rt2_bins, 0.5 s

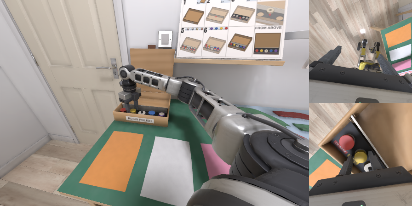R 545 -290 49, 0 0 -100, 21 -98 0, 46. L 329 233 379, 0 0 -100, 0 -100 0, 110. Base. Head -42 30. Camera 107 -61 371, 64 -58 -50, -67 -74 0

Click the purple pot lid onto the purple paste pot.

0 127 128 137 128 128 128 156 128 128 128 128 128 128 0 128 128 128 128 128
